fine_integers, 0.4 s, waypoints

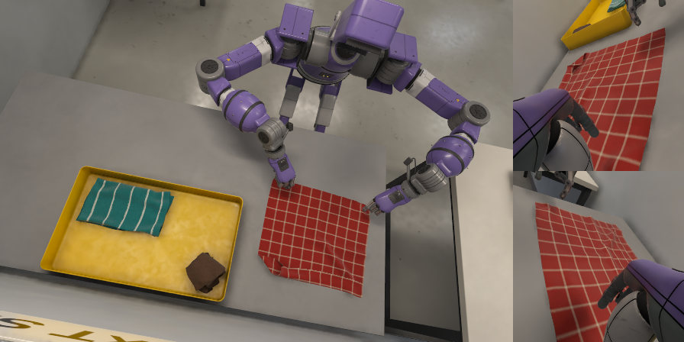R 537 -107 875, 0 0 -100, 71 70 0, 40, tips 15 9 124, 15 84 126, 7 43 74, -10 40 66. L 556 238 875, 0 0 -100, -65 76 0, 40, tips 15 -9 125, 15 -85 125, 6 -44 74, -10 -40 66. Base. Camera 939 -240 1882, -38 4 -93, -20 97 12
53674,-10670,87536,-12141,-28963,25,3957,1480,909,12439,1497,8390,12551,663,4342,7421,-993,3995,6600,55598,23830,87458,10911,-29459,-33,4033,1524,-906,12464,1473,-8472,12540,649,-4405,7436,-1001,-4022,6580,0,0,0

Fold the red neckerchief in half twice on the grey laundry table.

54388,-9930,85335,-12104,-28887,185,3995,1505,872,12450,1501,8379,12551,664,4342,7430,-993,3965,6528,56360,23029,85270,10908,-29452,-32,4059,1453,-861,12399,1475,-8513,12522,650,-4405,7444,-1002,-4032,6569,-3,-17,-1
